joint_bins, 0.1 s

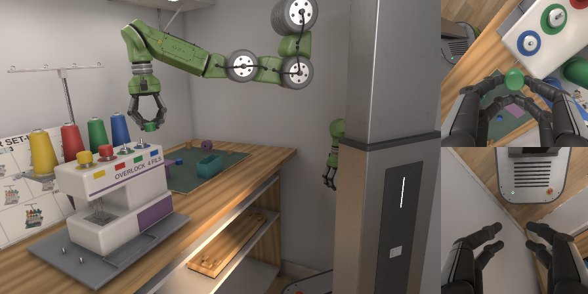R joints -28 -56 60 60 21 -76 -41, 229 -117 687, 0 0 -100, 0 100 0, 40, tips 18 -28 146, 18 28 147, -18 28 147, -18 -28 147. L joints 80 1 88 27 67 -156 -110, 160 654 1073, 0 0 -100, 11 99 0, 26, tips 18 21 146, 18 -21 146, -18 -6 141, -18 5 141. Torso joints 776. Base. Camera -742 719 1236, 92 -29 -27, -32 -94 -7

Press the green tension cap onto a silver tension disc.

128 128 128 128 128 128 128 81 128 128 128 128 128 128 128 128 128 128 128 128 135 148 120 116 129 127 131 23 128 128 128 128 128 128 128 128 128 128 128 128 128 128 128 128
